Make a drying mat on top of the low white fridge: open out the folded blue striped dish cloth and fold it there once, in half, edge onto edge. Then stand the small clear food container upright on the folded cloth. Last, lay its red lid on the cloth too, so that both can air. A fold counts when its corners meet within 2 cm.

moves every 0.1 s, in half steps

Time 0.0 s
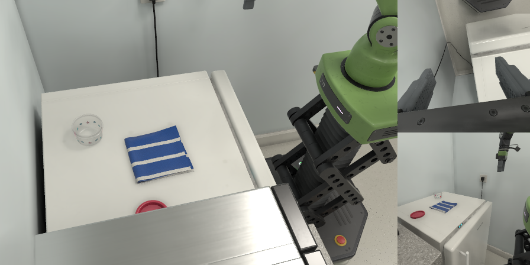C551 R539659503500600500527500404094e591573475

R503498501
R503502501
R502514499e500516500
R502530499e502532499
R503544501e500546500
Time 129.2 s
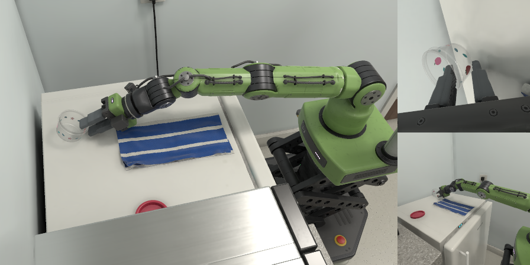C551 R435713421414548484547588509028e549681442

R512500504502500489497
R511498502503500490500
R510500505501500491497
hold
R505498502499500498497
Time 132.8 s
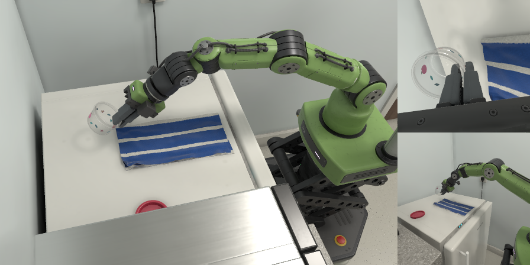C551 R457704420430570484569571515009e561652438

R591494497509496462500
R588496500509496462500
R584498502510496460500
R577502500510496460500
R572502502510496460500
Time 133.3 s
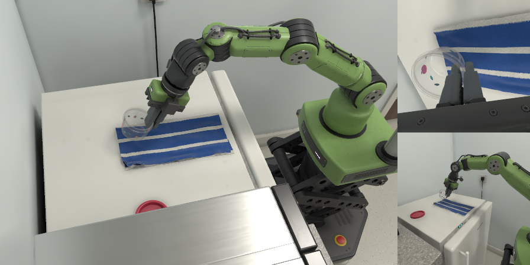C551 R481703418462592490589540523008e566645439

R563504503511496462500
R557504504511496462500
R546508504511498466500
R536512505508498471500
R525516503505498479500
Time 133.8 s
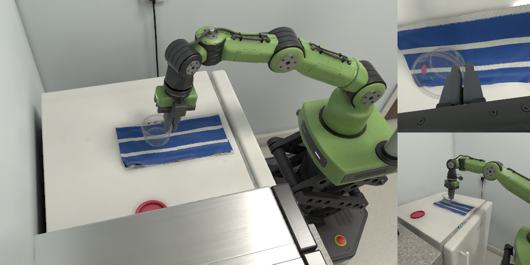C551 R493705418490599497596510528008e559654441

R516518502504500488500
R510518503502500495500
R507516502501500497500
R503510503
R501508502
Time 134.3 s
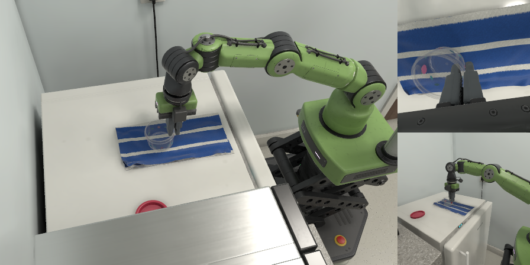C551 R494710418495600498596506528008e558657441

R501504502
R503502501
hold
hold
R503500501500500500522
hold
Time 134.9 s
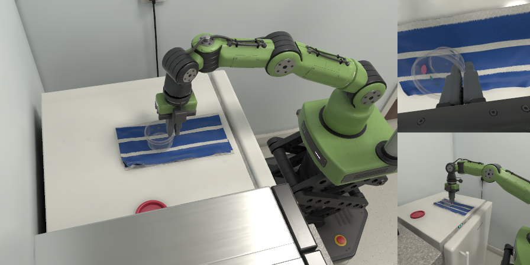C551 R494710418494600498596506528008e558656440

hold
hold
hold
hold
R501494504
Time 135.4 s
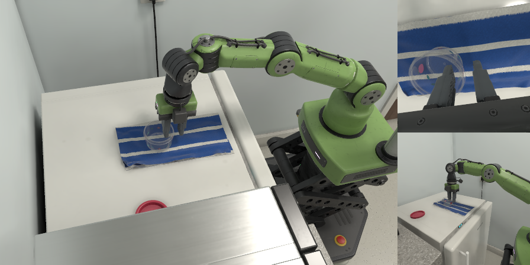C551 R494711418494600498596506528030e558656440

R501476504498500505500
R502456499495502510540
R505442481492510514540
R507442457487520518540
R509456428482532520540
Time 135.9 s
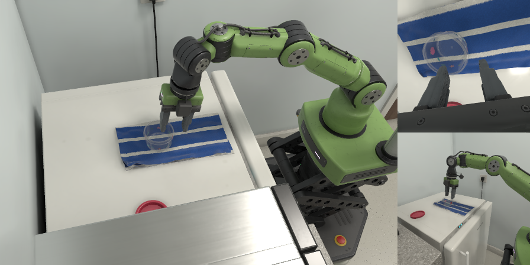C551 R494700414484599494597517520047e564648439

R509468407477542519540
R505482402472550517532
R502490405465552514500
R498500417457550510500
R495508427453550507500
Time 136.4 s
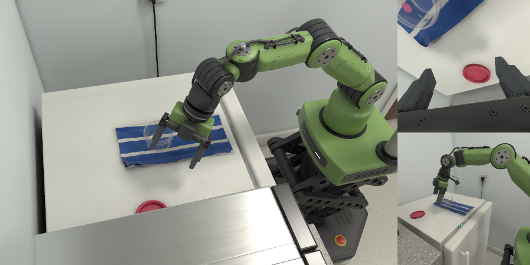C551 R495697387463590476590528465094e574639431

R493514432451548506500
R493516432451548506500
R496516433451548506500
R497516437453546505500
R498512449461538504500
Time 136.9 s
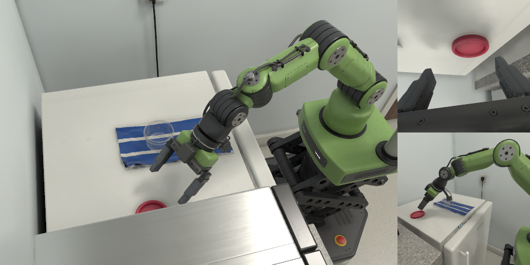C551 R493702369444573461564507423094e577638428

R499510464472526504500
R500504483484514504500
hold
R501496502498500501500
hold
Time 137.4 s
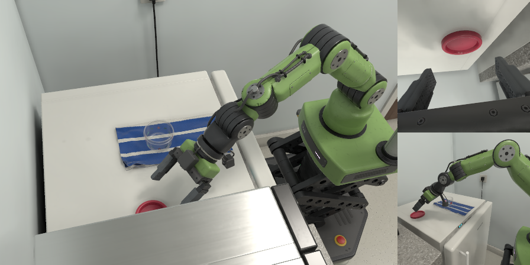C551 R492703366439568459556500417094e577639425

R500498504500502500460
R489500517500512500460
R474502533500526500460
R458504553500540500500
R445506568500552500460
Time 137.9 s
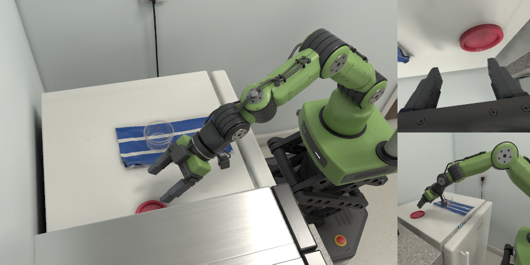C551 R486704374432568473536500407065e577640423

R439506577501560502460
R438508577501562502464
R438508577501562502500
R441506576499560503500
R455504562499548503500
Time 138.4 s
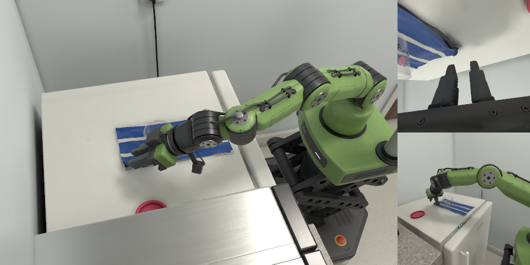C551 R469707394427567513482499402022e570657414

R472502543501534502500
R487500522
hold
hold
R501496504500502500500
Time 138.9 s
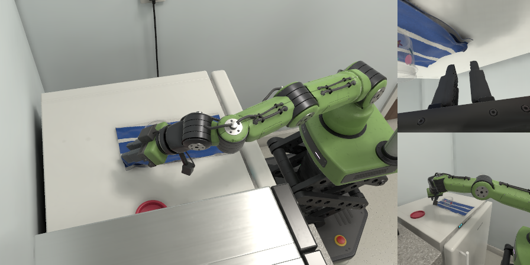C551 R467707397429567521472500404022e566669411

hold
R503500501500500500500
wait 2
R501496504
hold
R500496504
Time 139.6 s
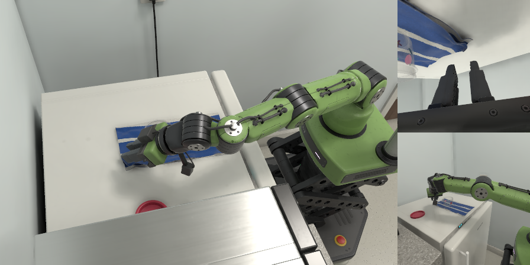C551 R466707397429567521471500404022e566670411

R500496504
hold
hold
hold
R502500512501510504478
R503504520501520508500
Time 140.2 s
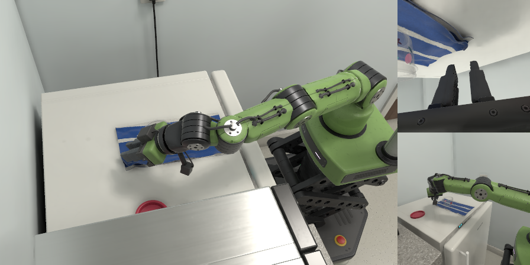C551 R466707399429566524469500405022e565672410

R504512522502522510500
R503516520504522509500
R503522518504518505500
R502526512501512502500
R503522507
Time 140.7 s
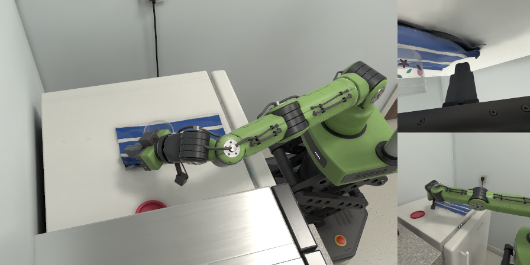C551 R466713402430562537453500412000e564683409

R501518502
R500510494500494500500
R496504489500488500500
R494498485500482500500
R494500485500478500500e504484499
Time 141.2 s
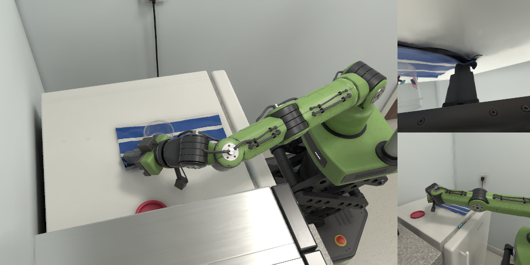C551 R465716400428562532459500409000e564684409

R495498482499476498500
R496500484499478496500
R494498485499480498500
R497500486500482500500
R500500489500486500500
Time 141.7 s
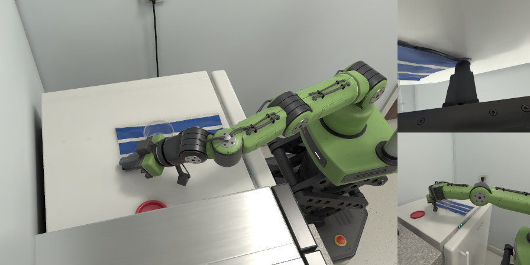C551 R463716396424563519476500403000e564676411

R502500495498492501500
R500502500
R501500502499498498500
hold
R501500504500500500500
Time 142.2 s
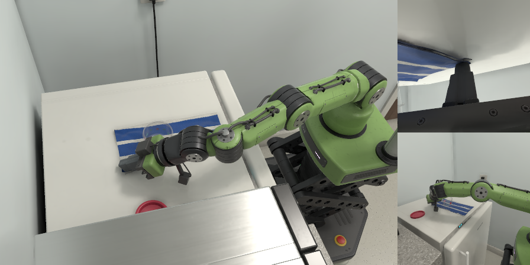C551 R463716394424563514482500402000e564673412

R503490503
R505476502
R510462505499500498500
R517456504499500496500
R521460505498500494500
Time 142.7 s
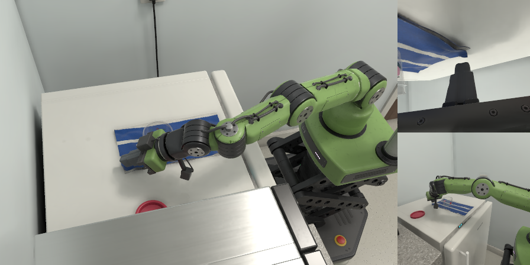C551 R465710394424564514482500402000e565669412

R519468505499500492500
R513482506
hold
hold
hold
R508480505498496494500
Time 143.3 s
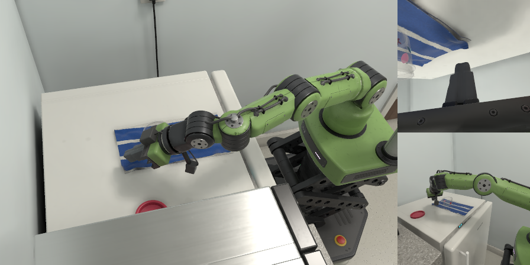C551 R467707394427567514482500402000e566665413

R516462509498492490540
R527446520498484484540
R539444530499476475540
R550460552500470468540
R559486565503464463540
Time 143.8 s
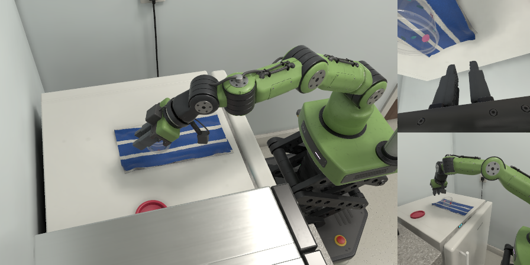C551 R475696400439579502499501400028e569649424

R564500572504464460540
R561504571503464463540
R550506558503472469537
R538504543502480478500
R522502524501488487500
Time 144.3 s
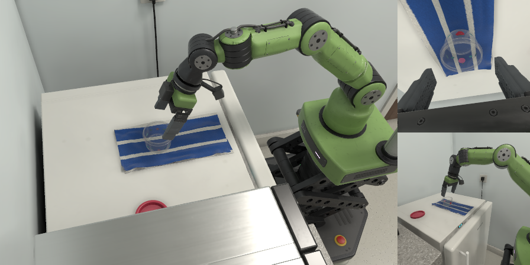C551 R489697416465593491527500404094e570639441

hold
hold
hold
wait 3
R502500499
hold
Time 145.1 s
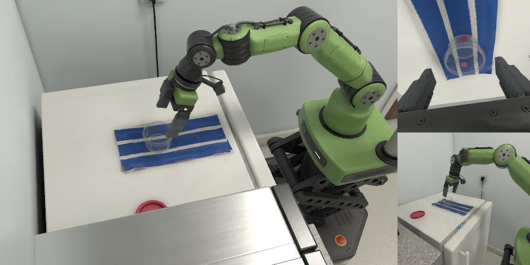C551 R490697417468594490529500404094e570639442

hold
hold
R494512500
R487530499
R481544495
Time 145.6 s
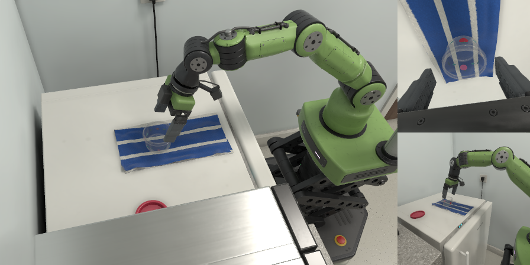C551 R488702416468594490528500404094e568641442

R478544493
R483542494
R489536498
R491530499
R492522501
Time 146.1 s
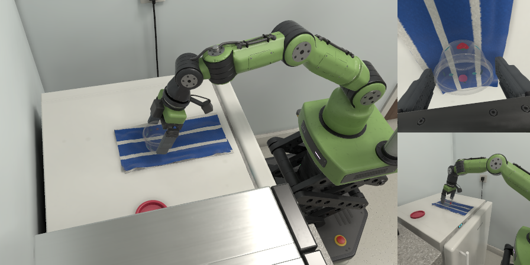C551 R483712415468594490528500404094e563648440

R496512500
R500502500
hold
R503496503500500500497
hold
R501498502
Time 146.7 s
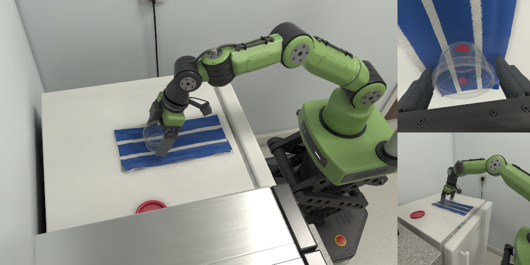C551 R483713414468594490528500404094e563649440

hold
R503498501498500501497
hold
R501496504500500500497
hold
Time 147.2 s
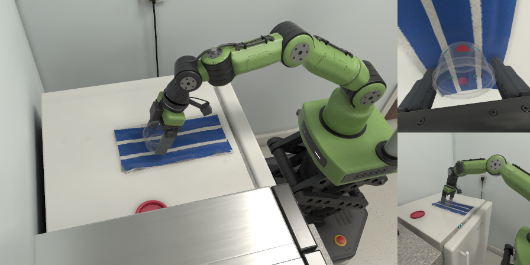C551 R483713415468594490528499404085e563649440

R501498502500500500497
hold
R503498501500500500497
hold
hold
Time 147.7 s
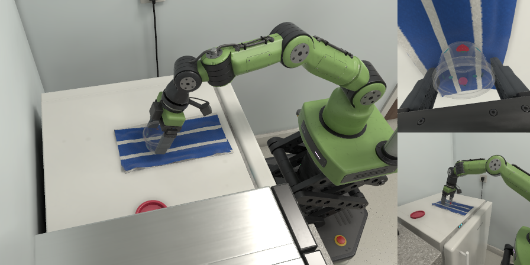C551 R483714414468594490528500404081e563649440

hold
R498474501
R494454500
R480454497
R469470493e470568467
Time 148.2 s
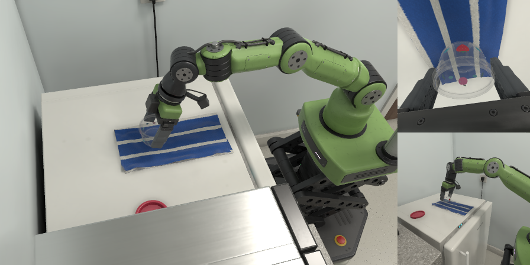C551 R480706414468594490528500404081e562651438

R473504491e474564476
R485534495e486538491
R496542500e493516498
R501530502499502503513e497506499
R501514502e498502501
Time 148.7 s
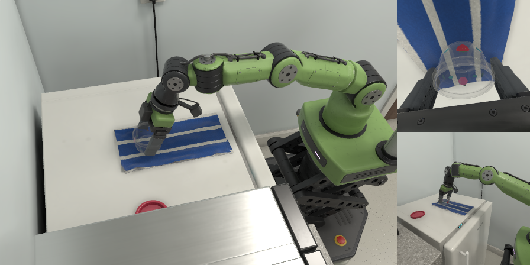C551 R477713412467594490528499404081e558660435

R503504503500500500500e498502501
Re498502501
hold
R501498502
hold
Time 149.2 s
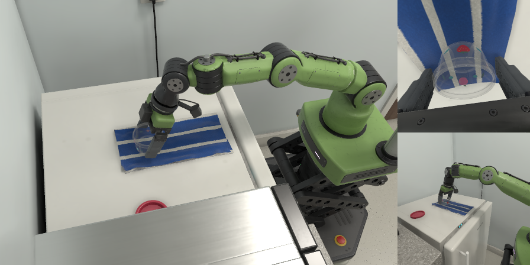C551 R476714413467594490528500404094e558660435

hold
hold
R508476505
R516454507
R523430508
R528424500499498503500
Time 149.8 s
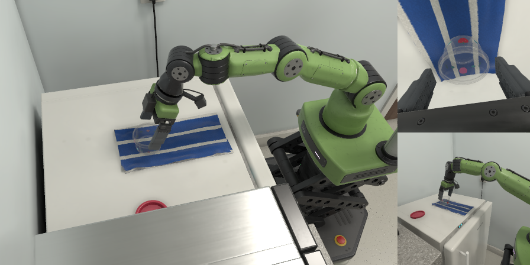C551 R479703413467594490528500404094e560655435

R528442466495494510500
R530470428494488517500
R528492406492484523500
R527500397490482525500
R524508396487482527500
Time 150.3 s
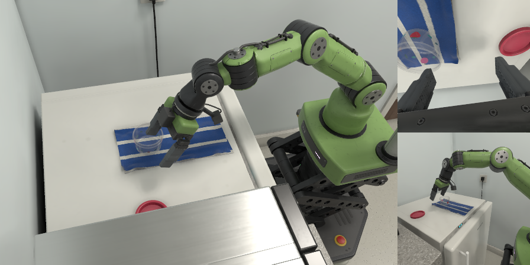C551 R486699392453585479540500408094e569643435

R524514396487482527500
R523518399485482527500
R520522402484480525500
R515520421486482520500
R511514444491488514500
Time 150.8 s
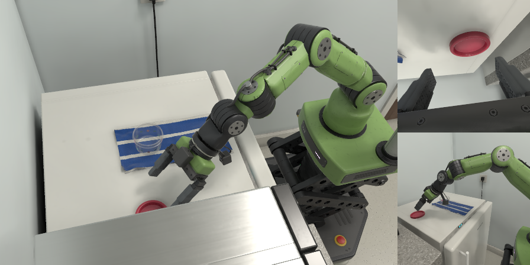C551 R491704367440570461554500416094e570642432

R506506470495494508500
hold
hold
hold
hold
R492508495
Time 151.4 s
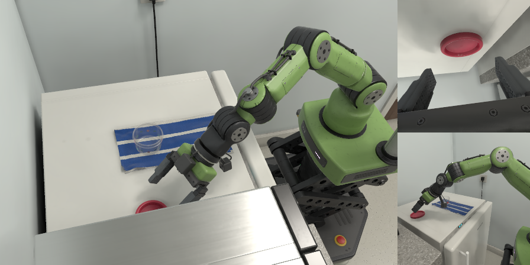C551 R491705365439568459556500417094e570643431

R480518486
R471528481
R467532481
R475532484
R483528489
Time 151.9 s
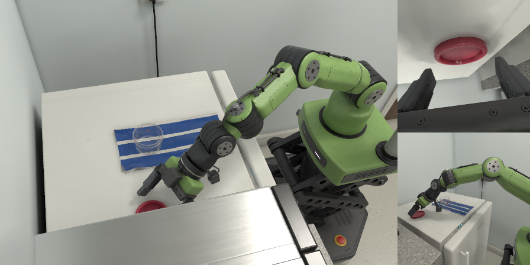C551 R484713360440569459556500417094e565653425

R490524495
R495520498
R500510500
hold
hold
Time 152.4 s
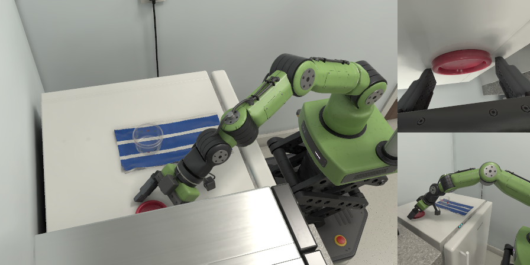C551 R482717359439568459556500417094e564657423

R501500502500500500495
hold
hold
R501500502500500500495
hold
R501500502500500500495
